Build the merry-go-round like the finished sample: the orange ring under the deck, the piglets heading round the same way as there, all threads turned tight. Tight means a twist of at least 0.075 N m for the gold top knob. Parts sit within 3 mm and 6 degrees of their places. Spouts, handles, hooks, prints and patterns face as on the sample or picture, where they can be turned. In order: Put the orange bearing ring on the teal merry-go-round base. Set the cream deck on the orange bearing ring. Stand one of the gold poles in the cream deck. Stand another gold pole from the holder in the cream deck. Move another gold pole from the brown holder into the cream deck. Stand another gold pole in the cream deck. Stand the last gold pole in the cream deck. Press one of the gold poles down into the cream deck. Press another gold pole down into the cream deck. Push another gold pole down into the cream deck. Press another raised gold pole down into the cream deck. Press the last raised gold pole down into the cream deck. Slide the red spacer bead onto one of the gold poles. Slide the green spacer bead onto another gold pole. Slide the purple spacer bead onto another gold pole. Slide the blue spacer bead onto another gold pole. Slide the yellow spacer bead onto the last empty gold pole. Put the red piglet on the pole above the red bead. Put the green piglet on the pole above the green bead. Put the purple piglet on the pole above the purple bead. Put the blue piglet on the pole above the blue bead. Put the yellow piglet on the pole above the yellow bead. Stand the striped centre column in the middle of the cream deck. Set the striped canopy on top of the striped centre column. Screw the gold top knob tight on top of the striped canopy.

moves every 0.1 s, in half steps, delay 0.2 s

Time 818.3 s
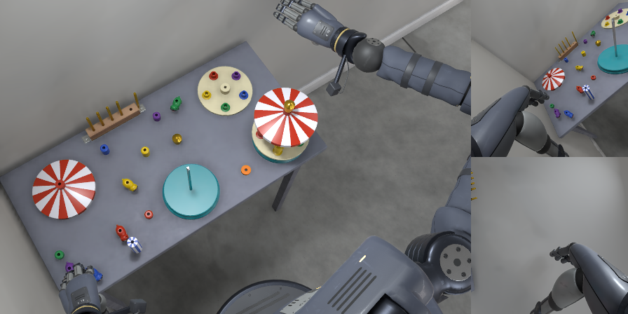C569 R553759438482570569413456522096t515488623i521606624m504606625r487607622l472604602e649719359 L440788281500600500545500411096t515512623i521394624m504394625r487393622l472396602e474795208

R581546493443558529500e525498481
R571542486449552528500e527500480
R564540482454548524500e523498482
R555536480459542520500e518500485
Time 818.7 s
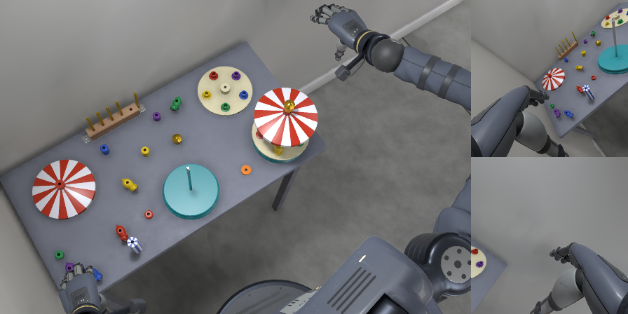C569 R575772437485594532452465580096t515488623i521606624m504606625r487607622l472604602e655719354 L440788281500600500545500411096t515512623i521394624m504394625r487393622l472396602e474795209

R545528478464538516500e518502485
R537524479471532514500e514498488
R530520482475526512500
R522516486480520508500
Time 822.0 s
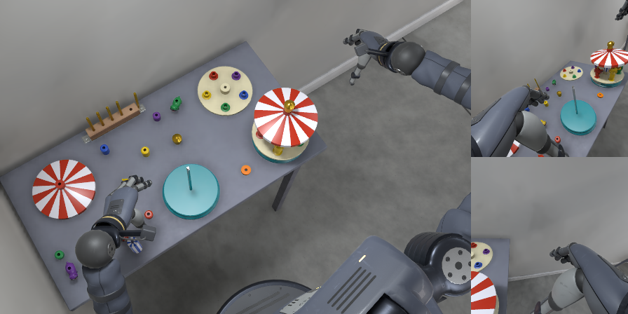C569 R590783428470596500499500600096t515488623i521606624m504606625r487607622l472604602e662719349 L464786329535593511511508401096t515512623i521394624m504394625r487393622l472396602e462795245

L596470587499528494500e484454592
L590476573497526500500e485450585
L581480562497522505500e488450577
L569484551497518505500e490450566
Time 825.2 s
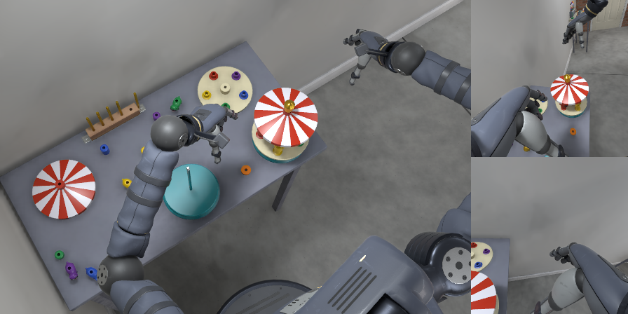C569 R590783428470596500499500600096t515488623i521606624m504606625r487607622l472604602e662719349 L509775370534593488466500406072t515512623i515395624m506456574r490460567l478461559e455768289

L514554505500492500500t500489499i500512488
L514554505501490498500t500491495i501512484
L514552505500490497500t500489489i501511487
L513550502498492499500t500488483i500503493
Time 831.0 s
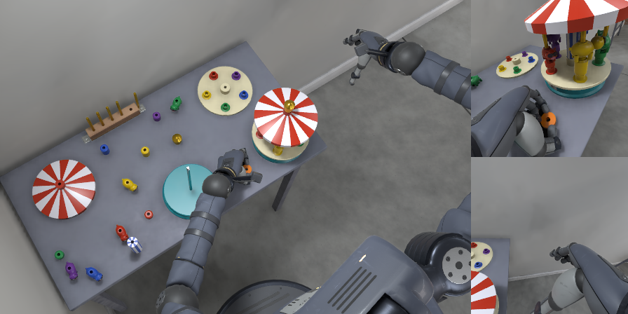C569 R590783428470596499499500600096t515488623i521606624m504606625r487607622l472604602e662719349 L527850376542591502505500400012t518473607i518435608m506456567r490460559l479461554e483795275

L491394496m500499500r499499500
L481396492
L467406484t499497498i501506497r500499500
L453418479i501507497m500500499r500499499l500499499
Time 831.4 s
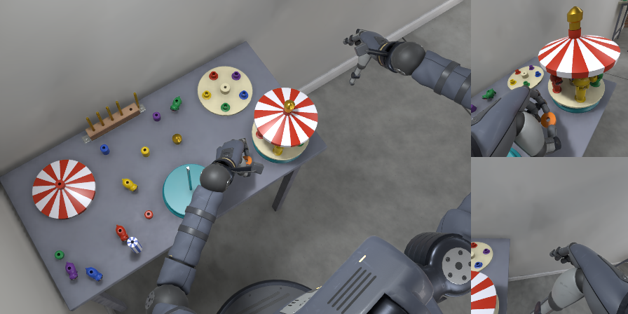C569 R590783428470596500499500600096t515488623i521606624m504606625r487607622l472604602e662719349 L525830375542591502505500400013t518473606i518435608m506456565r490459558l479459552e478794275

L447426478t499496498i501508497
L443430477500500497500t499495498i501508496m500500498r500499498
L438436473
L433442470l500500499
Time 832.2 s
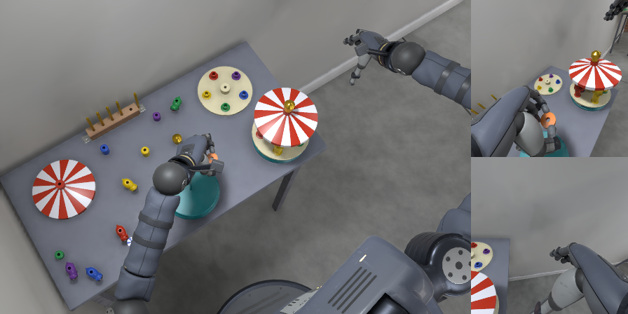C569 R590783428470595499499500600096t515488623i521606624m504606625r487607622l472604602e662719349 L502801365543590502505500400013t518473607i517435608m506455563r490457556l478458551e458786268

L459502481t499499498i501504498m500500501r500500501l501500501
L480506491i501505498m500500502r500500502l501501502
Lt499499499m500500503r500501502
L497502500r500501502l500501502
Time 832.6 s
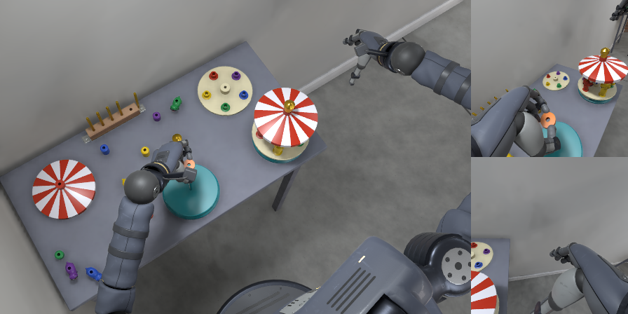C569 R590783428470596500499500600096t515488623i521606624m504606625r487607622l472604602e662719349 L488798359543590502505500400013t517473606i518435608m506455563r490457556l478458551e450783261

hold
hold
L500504500497500500500
L502510501496500502500
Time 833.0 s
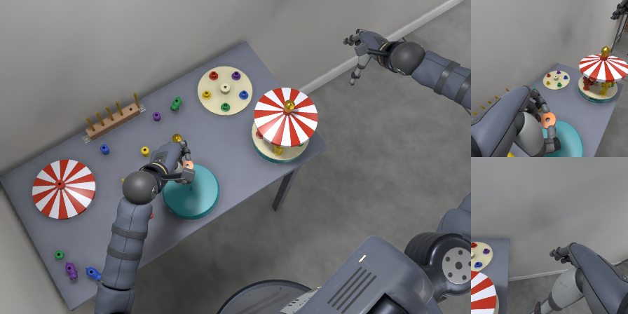C569 R590783428470596500499500600096t515488623i521606624m504606625r487607622l472604602e662719349 L487798359543590502505500400013t517474607i518435608m506455566r490458558l478460553e450783260

L502512501
L500512500
L500512500
L500510500
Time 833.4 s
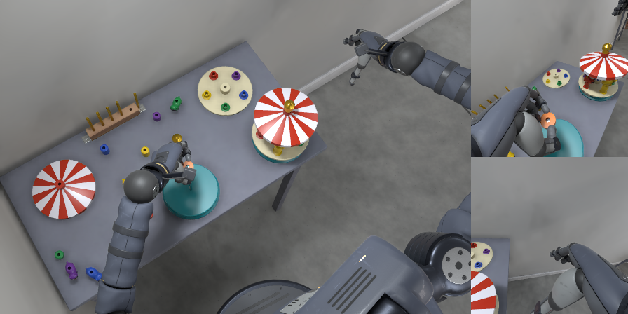C569 R590783428470596500499500600096t515488623i521606624m504606625r487607622l472604602e662719349 L487800359542591500505498400013t517474607i518435608m506455566r490458559l478460553e450783261

hold
hold
hold
L501516498498500499500
L500534497497500498500
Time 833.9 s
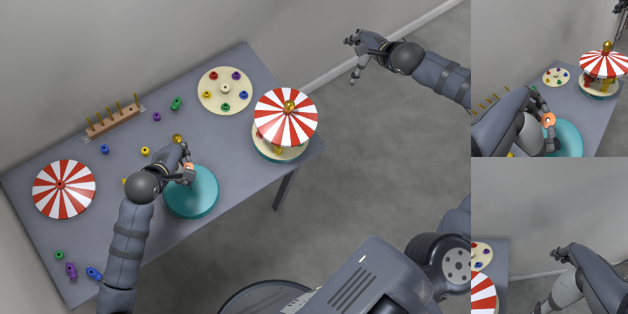C569 R590783428470596500499500600096t515488623i521606624m504606625r487607622l472604602e662719349 L487802359542591500505498400013t517474607i518435608m506455566r490458559l478460553e451783261

L500548500
L500554500
L500564500499500502500
L500570500
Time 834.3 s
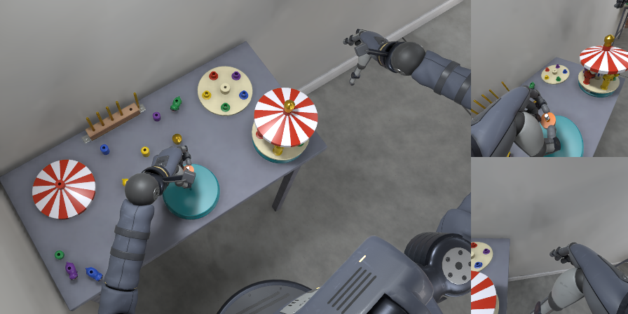C569 R590783428470596500499500600096t515488623i521606624m504606625r487607622l472604602e662719349 L487808359543590499505496400013t517474607i518435608m506455566r490458559l478460553e452785259

L500572500
L500572500
L500572500
L501572498
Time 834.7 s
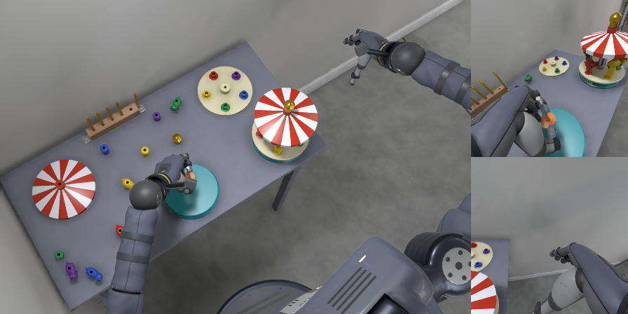C569 R590783428470596500499500600096t515488623i521606624m504606625r487607622l472604602e662719349 L487823359543590498505496400013t517474607i518435608m506455566r490458559l478460553e455788257

L501568498
L498562499
L500546500
L500530500t500499499i500503499m500500501
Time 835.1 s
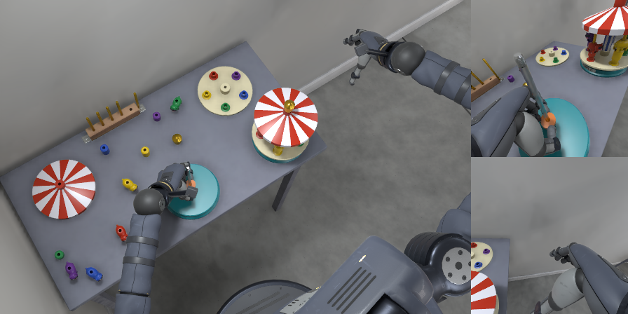C569 R590783428470596500499500600096t515488623i521606624m504606625r487607622l472604602e662719349 L487836359543590498505496400013t517474607i518435608m506455566r490458559l478460553e459792256

L500514500i500501500
Lt500501500i500499500m500500499
Lt500503500i500498500m500500499
Lt500504501i500497500
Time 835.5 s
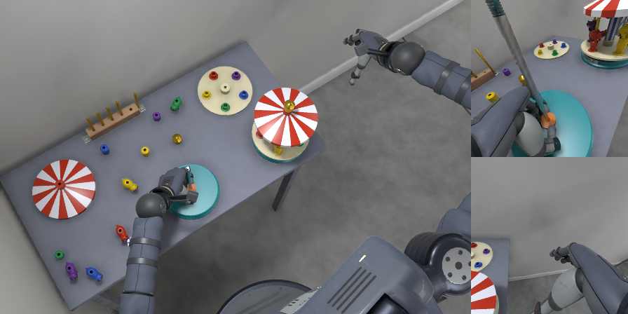C569 R590783428470596500499500600096t515488623i521606624m504606625r487607622l472604602e662719349 L487846359543590498505496400013t517474607i517435608m506455567r490458559l478460553e461793257

Lt499505500i499496500
Lt499505500i499492500m500501504r500501503l501501502
Li499493499m500500506r500502503l501501504
Li500494499m500501507r500502504
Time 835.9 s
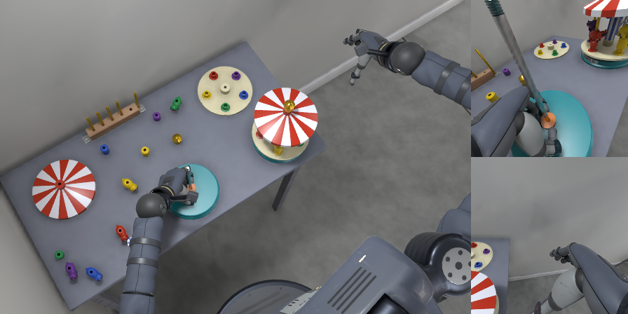C569 R590783428470596500499500600096t515488623i521606624m504606625r487607622l472604602e662719349 L487846359542591498505496400018t517477607i517433608m506455566r490458559l478460553e461793256

Li500497499r500501503l500500504
Li500499500m500500503l500500502
Li500501500r500500502l500500502
Lm500500501r500500502
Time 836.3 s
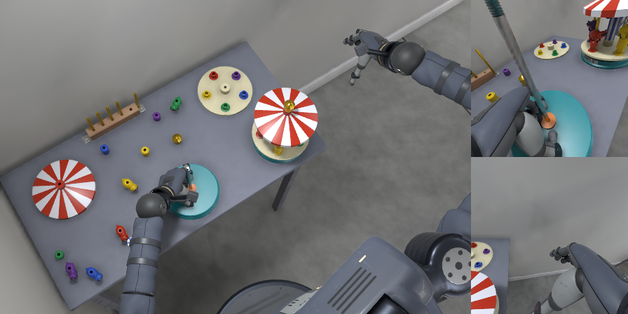C569 R590783428470596500499500600096t515488623i521606624m504606625r487607622l472604602e662719349 L487845359542591498505496400026t516481607i517425607m506457573r490461563l479461557e461793256

hold
Lr500499501
L498496499
L498478499
L493456500
L478438499501504498500
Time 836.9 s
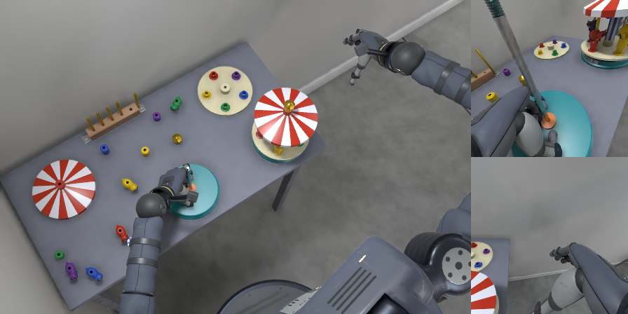C569 R590783428470596500499500600096t515488623i521606624m504606625r487607622l472604602e662719349 L487845359542591498505496400025t516481607i517425607m506457574r490460566l479461559e461793256

L466430500501510498500
L469424513501512498500
L478420528501512498500
L490422542501512498500
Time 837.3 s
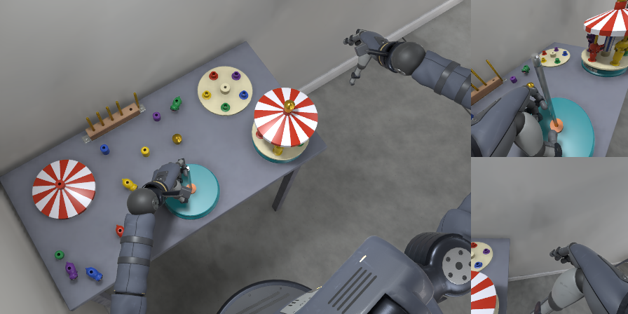C569 R590783428470596500499500600096t515488623i521606624m504606625r487607622l472604602e662719349 L483833359543590498502497400025t516481607i517425607m506457574r490460566l479461559e456789256

L502424553501512498500
L511420561501512498500
L514418571501512498500
L516418575501514498500
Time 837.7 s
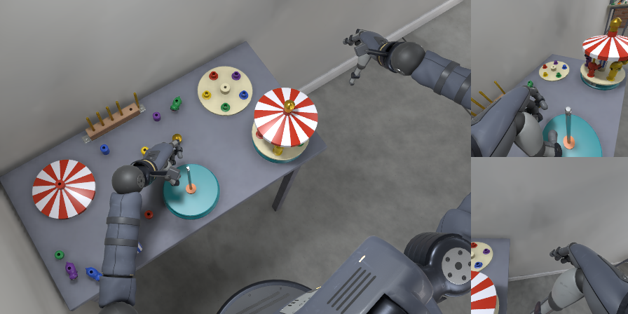C569 R590783428470596500499500600096t515488623i521606624m504606625r487607622l472604602e662719349 L481816367544590495493498400025t516481607i517425607m506457574r490460566l479461559e453783267

L518420576501514498500
L516420578501512498500
L516422578503512500500
L514430574503512500500
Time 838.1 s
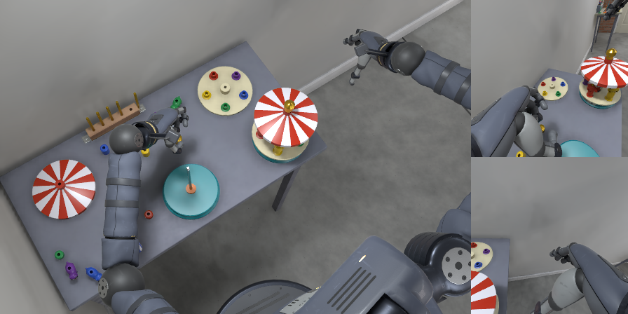C569 R590783428470596500499500600096t515488623i521606624m504606625r487607622l472604602e662719349 L484799383544589491482498402025t516481607i517425607m506457574r490460566l479461559e456772286

L514438566501510498500
L511456547500506500500
L506472529502504501500
L501488513
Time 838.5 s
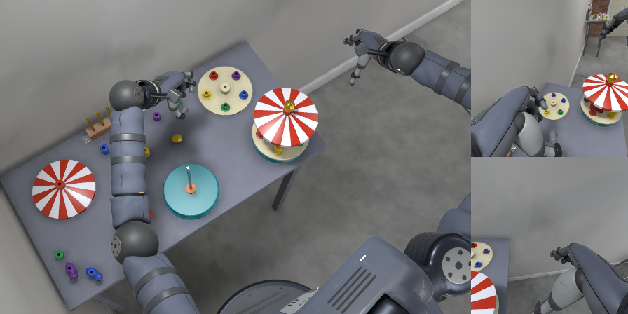C569 R590783428470596500499500600096t515488623i521606624m504606625r487607622l472604602e662719349 L488783399544589487474500404025t516481607i517425607m506457574r490460566l479461559e465755304

hold
hold
hold
hold
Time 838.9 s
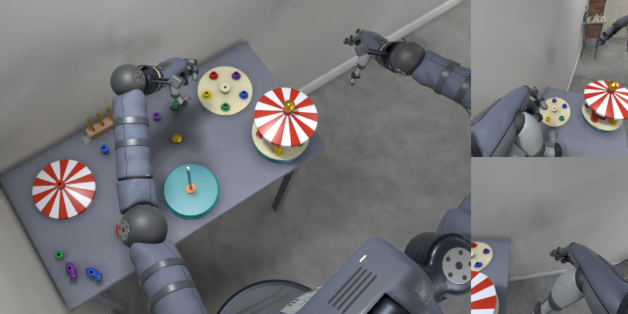C569 R590783428470596500499500600096t515488623i521606624m504606625r487607622l472604602e662719349 L489779403544589487472500404025t516481607i517425607m506457574r490460566l479461559e468749309

hold
B502500504
B506500515
B512500532
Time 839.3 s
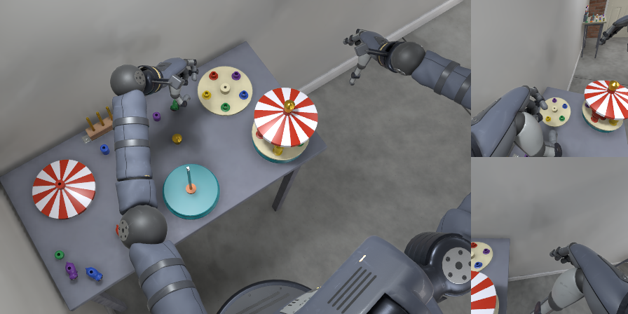C569 R590783428470596500499500600096t515488623i521606624m504606625r487607622l472604602e662719349 L488780403544589487472500404025t516481607i517425607m506457574r490460566l479461559e468749309

R492502501 L492504501 B518501547
R488502504 B523501559
L490504500 B526502566
B527502569
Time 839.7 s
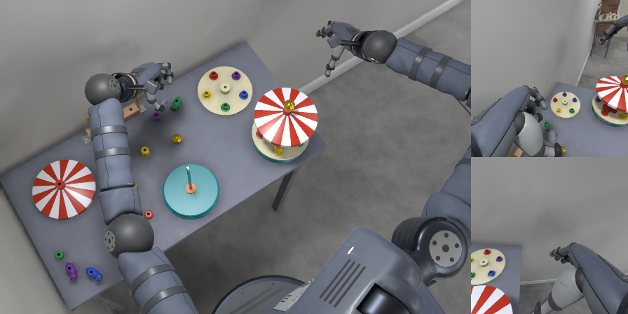C569 R568783435470595496488500599096t515488623i521606624m504606625r487607622l472604602e651719361 L470779399544589492482500402025t516481607i517425607m506457574r490460566l479461559e461749304

R500498497 B527502568
B525501561
B521501553
B516501541
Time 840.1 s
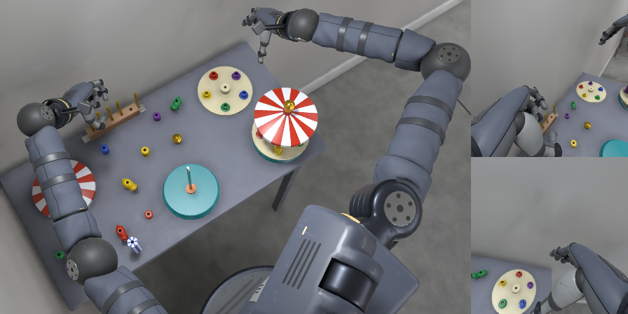C569 R527783442472596491470500595096t515488623i521606624m504606625r487607622l472604602e619719386 L437780388545589500501500400025t516481607i517425607m506457574r490460566l479461559e445749292

R506498499 B510501527
L506496499
R510498500 L509496501
R510498500
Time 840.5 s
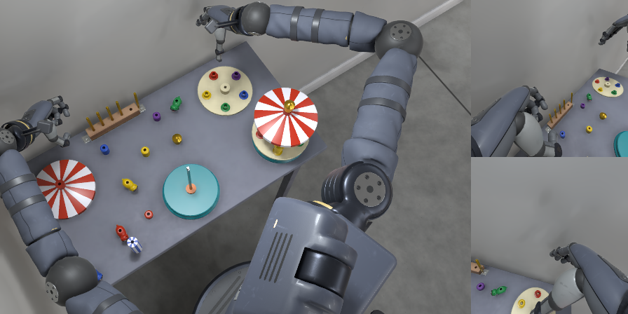C569 R498783442474596487458500591096t515488623i521606624m504606625r487607622l472604602e597719399 L416780377545589506514500401025t516481607i517425607m506457574r490460566l479461559e437749283

hold
hold
hold
hold
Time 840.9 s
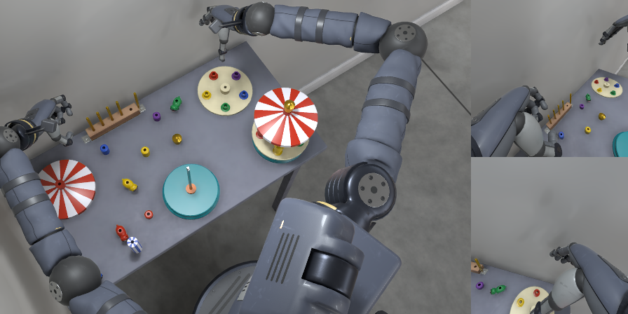C569 R501783442473595488458500591096t515488623i521606624m504606625r487607622l472604602e598719399 L418779378545589506513500401025t516481607i517425607m506457574r490460566l479461559e437749283

hold
hold
hold
L498502499
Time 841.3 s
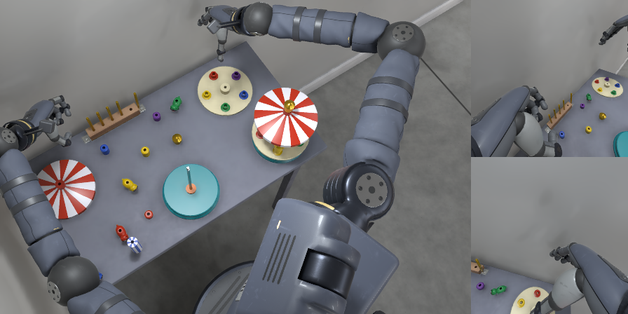C569 R500783442473596488458500591096t515488623i521606624m504606625r487607622l472604602e598719399 L417780377545589506513500401025t516481607i517425607m506457574r490460566l479461559e437749283

R498510499e500510500 L498510499e500510500
R500524500e500526500 L500524500e500524500
R500540500e500538500 L502540501e500538500
R500550500e499544502 L500550500e502546501
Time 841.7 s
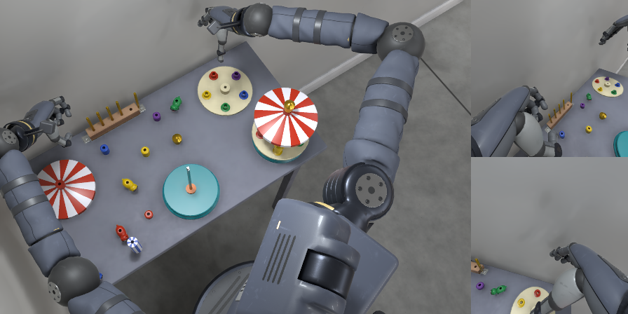C569 R500784442473596488458500591096t515488623i521606624m504606625r487607622l472604602e598720399 L417781377545589506513500401025t516481607i517425607m506457574r490460566l479461559e437750283

R500552500e499544502 L498552499e503546500
R500542500e500540500 L500542500e500540500
R501538498e500540500 L500538500e500538500
R501538498e500540500 L501538498e500540500
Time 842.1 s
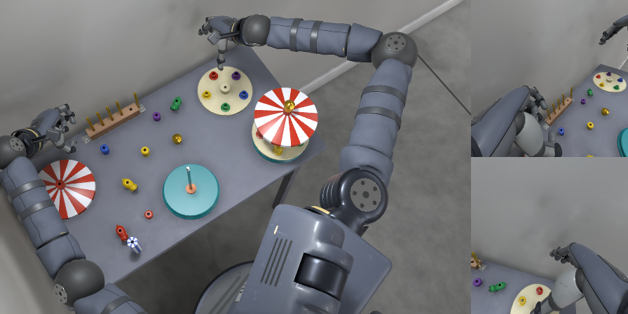C569 R500794442473596487458500591096t515488623i521606624m504606625r487607622l472604602e597729399 L417791377545589506513500401025t516481607i517425607m506457574r490460566l479461559e437759283

R500536500e500538500 L501536498e500538500
R500532500e500534500 L500534500e500536500
R500534500e500536500 L500534500e499536502
R498528499e501536498 L500528500e497534500
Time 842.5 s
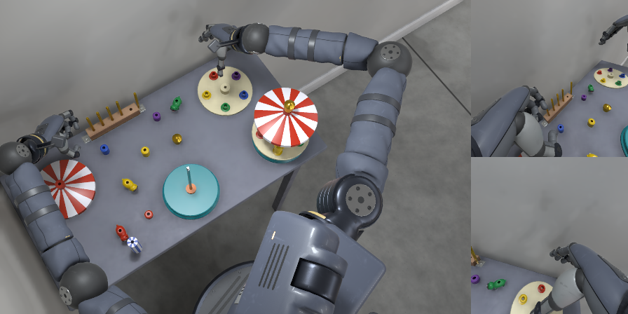C569 R500803442473596488458500591096t515488623i521606624m504606625r487607622l472604602e598737399 L417800377545589506513500401025t516481607i517425607m506457574r490460566l479461559e437767283

R500516500e501524498 Le497522500
hold
R501498498
L501502498
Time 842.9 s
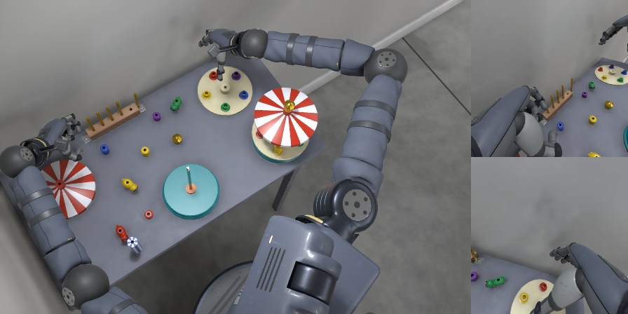C569 R500808442473595488458500591096t515488623i521606624m504606625r487607622l472604602e598744399 L417805378545589506513500401025t516481607i517425607m506457574r490460566l479461559e437774283

hold
hold
Ri499500500m500496500
Ri498500500m500476497r500484501l500495502
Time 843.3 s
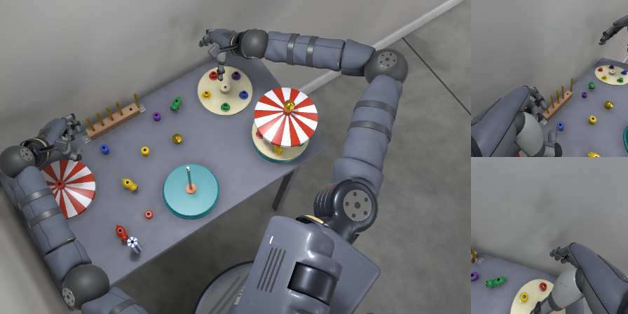C569 R500808442473596488458500591096t515488623i521606624m504606625r487607622l472604602e598744399 L417805377545589506513500401025t516481607i517425607m506457574r490460566l479461559e437774283

Ri496500500m501449480r500456492l502471507
Ri495500500m502444456r502437465l506442492
Rm502464456r503450448l507440464
Rm501486471r503476456l505464455
